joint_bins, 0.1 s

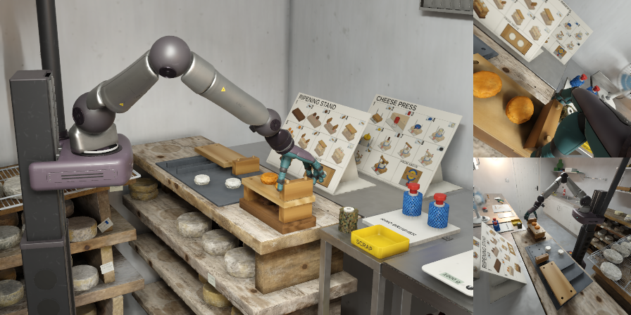R joints 49 59 52 95 -57 16 2, 626 -50 141, 3 2 -100, 92 39 3, 96, tips 19 -12 123, 22 102 125, 4 100 124, -12 114 117, -28 111 98. Torso joints 838. Base. Camera 156 -1744 768, 16 94 -30, 99 -17 0

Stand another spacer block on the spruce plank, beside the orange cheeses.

130 127 131 128 130 131 127 255 128 128 128 128 129 128 128 129 128 128 130 127 128 130 127 128 128 128 128
